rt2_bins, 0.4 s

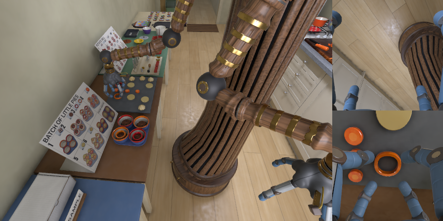R 609 -397 58, 0 0 -100, 91 42 0, 72, tips 0 -46 179, 45 0 179, 0 46 179, -45 0 179. L 110 589 223, 0 0 -100, 97 -25 0, 195, tips 0 110 179, 110 0 179, 0 -110 179, -110 0 179. Base. Camera 580 623 841, -23 -66 -72, -94 34 -1

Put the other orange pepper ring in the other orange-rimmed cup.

0 128 128 108 128 128 128 161 128 128 128 128 128 128 128 128 128 128 128 128 128 128 128 128 128 128 0 128 128 128 128 128 128 128 128 128 128 128 128 128 128 128
